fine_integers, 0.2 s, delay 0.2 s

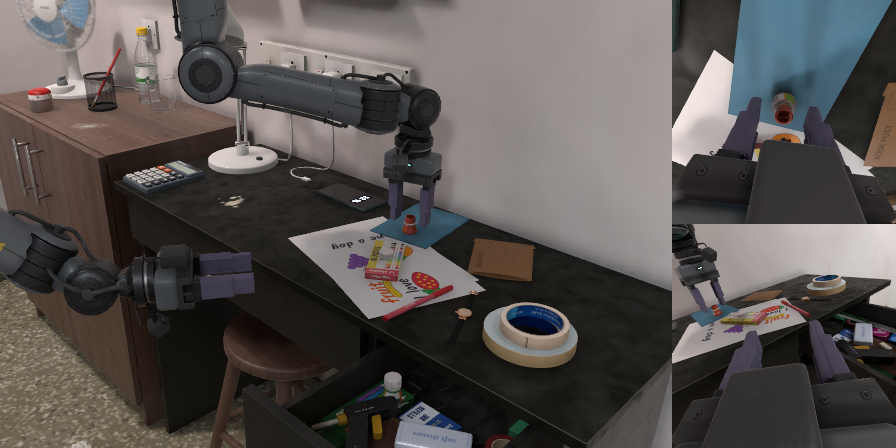R 303 84 203, 61 79 0, 79 -61 0, 55. L 316 482 167, 0 0 -100, 99 17 0, 50. Base. Camera 953 -455 660, -60 68 -41, 75 66 0
30266,8424,20339,-16774,-8181,-16777,5478,31563,48154,16679,20287,23964,50,4964,0,0,0

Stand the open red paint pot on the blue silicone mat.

30285,8430,20331,-16771,-8184,-16780,5478,31706,48131,18144,20286,23969,46,4963,-2,20,-1
